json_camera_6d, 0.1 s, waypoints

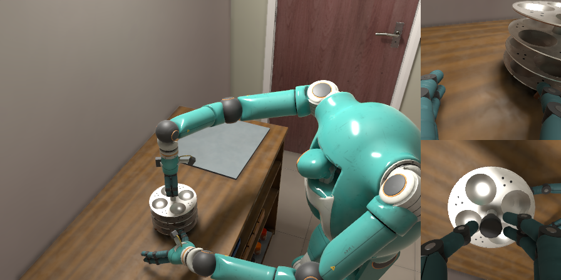R -130 164 1350, 1 81 59, 8 59 -81, 34, tips 0 -26 146, 12 25 146, -12 25 146. L -153 350 1316, -59 -2 81, 74 -40 53, 126, tips 0 75 145, 12 -74 147, -12 -74 147. Base. Camera 1091, -3 -81 -58
{"right": {"position": [-0.130, 0.164, 1.350], "rotation": [0.997, -0.055, 0.056, 0.077, 0.586, -0.806], "gripper": 0.034, "thumb": [0.000, -0.026, 0.146], "index": [0.012, 0.025, 0.146], "middle": [-0.012, 0.025, 0.146]}, "left": {"position": [-0.153, 0.350, 1.316], "rotation": [-0.320, -0.914, -0.248, 0.745, -0.405, 0.531], "gripper": 0.126, "thumb": [0.000, 0.075, 0.145], "index": [0.012, -0.074, 0.147], "middle": [-0.012, -0.074, 0.147]}, "base": [0.000, 0.000, 0.000]}

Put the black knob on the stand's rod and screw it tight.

{"right": {"position": [-0.131, 0.164, 1.350], "rotation": [0.614, -0.468, 0.635, 0.789, 0.356, -0.501], "gripper": 0.042, "thumb": [0.000, -0.030, 0.146], "index": [0.012, 0.028, 0.147], "middle": [-0.012, 0.029, 0.146]}, "left": {"position": [-0.155, 0.349, 1.325], "rotation": [-0.319, -0.913, -0.255, 0.746, -0.408, 0.527], "gripper": 0.126, "thumb": [0.000, 0.075, 0.145], "index": [0.012, -0.074, 0.147], "middle": [-0.012, -0.074, 0.147]}, "base": [0.001, 0.000, 0.001]}
